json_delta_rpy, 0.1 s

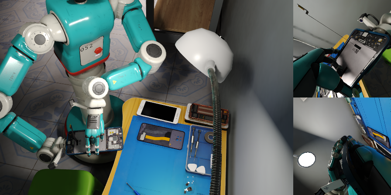R 369 -175 168, 29 37 88, 52 72 -47, 19, tips 36 69 49, 17 95 63, 3 101 68, -12 96 64, -26 82 55. L 363 -165 129, 5 -8 -100, -78 62 -9, 45, tips 11 6 77, 14 -76 79, 4 -22 63, -9 -71 79, -14 -26 39. Camera 756 -271 782, -50 39 -77, 62 79 0

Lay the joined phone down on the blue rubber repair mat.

{"right": {"grip": 0.31}, "left": {"position": {"x": -0.1, "y": 0.0, "z": 0.6}, "grip": 0.48}}
